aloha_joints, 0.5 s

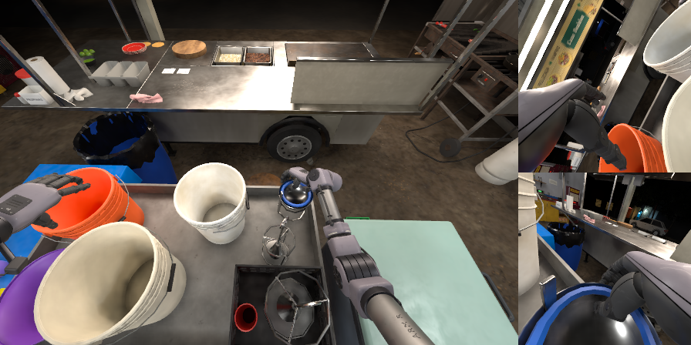R joints 34 8 59 45 -57 -24, 670 -225 143, 6 41 -91, 95 26 17, 27, tips 15 26 124, 22 68 125, 5 68 125, -13 68 122, -33 69 109. L joints 10 73 100 -103 44 150, 545 435 441, 46 19 -87, -79 54 -30, 96, tips 15 12 123, 26 -105 124, 5 -106 125, -16 -106 122, -40 -102 103. Torso joints 725. Base. Head -11 54. Camera 231 -14 893, 57 -11 -81, -19 -98 0
[0.180, 1.281, 1.752, -1.796, 0.767, 2.625, 1.00, 0.015, 0.012, 0.123, 0.026, -0.105, 0.124, 0.005, -0.106, 0.125, -0.016, -0.106, 0.122, -0.040, -0.102, 0.103, 0.594, 0.136, 1.034, 0.782, -0.996, -0.418, 0.28, 0.015, 0.026, 0.124, 0.022, 0.068, 0.125, 0.005, 0.068, 0.125, -0.013, 0.068, 0.122, -0.033, 0.069, 0.109, 0.725, 0.000, 0.000, 0.000, -0.189, 0.948]

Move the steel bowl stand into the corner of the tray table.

[0.180, 1.280, 1.753, -1.797, 0.767, 2.626, 1.00, 0.015, 0.012, 0.123, 0.026, -0.105, 0.124, 0.005, -0.106, 0.125, -0.016, -0.106, 0.122, -0.040, -0.102, 0.103, 0.568, 0.157, 1.287, 0.721, -1.166, -0.246, 0.46, 0.015, 0.017, 0.124, 0.023, 0.076, 0.125, 0.005, 0.077, 0.125, -0.014, 0.076, 0.122, -0.034, 0.076, 0.109, 0.725, 0.000, 0.000, 0.000, -0.189, 0.948]
